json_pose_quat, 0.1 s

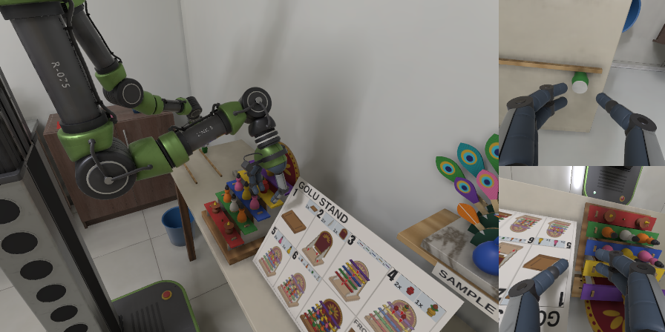R 453 -259 240, -2 7 -100, -26 96 8, 39, tips 0 -29 146, 12 28 146, -12 27 147. L 527 497 66, 26 0 -96, 0 100 0, 42, tips 0 30 146, 12 -29 146, -12 -29 146. Base. Camera 142 -745 666, 41 76 -51, 88 -47 -1
{"right": {"position": [0.453, -0.259, 0.240], "rotation": [0.005, 0.130, -0.991, -0.038], "gripper": 0.039, "thumb": [0.000, -0.029, 0.146], "index": [0.012, 0.028, 0.146], "middle": [-0.012, 0.027, 0.147]}, "left": {"position": [0.527, 0.497, 0.066], "rotation": [0.133, -0.001, 0.991, 0.001], "gripper": 0.042, "thumb": [0.000, 0.030, 0.146], "index": [0.012, -0.029, 0.146], "middle": [-0.012, -0.029, 0.146]}, "base": [0.000, 0.000, 0.000]}

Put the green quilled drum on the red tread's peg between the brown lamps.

{"right": {"gripper": 0.040, "middle": [-0.012, 0.028, 0.147]}, "left": {"position": [0.528, 0.496, 0.064], "thumb": [0.000, 0.029, 0.146]}}
